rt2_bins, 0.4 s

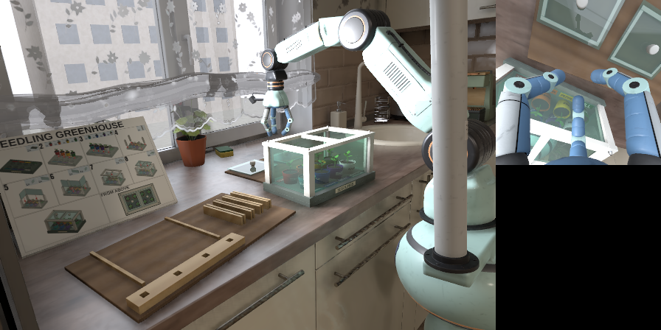R 585 -32 161, 3 1 -100, -9 -100 -1, 39, tips 0 -28 147, 24 13 147, -24 14 147. Base. Camera -251 848 397, 72 -63 -28, -67 -74 -7

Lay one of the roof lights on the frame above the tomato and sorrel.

0 185 149 85 126 127 128 185 128 128 128 128 128 128 128 128 128 128 128 128
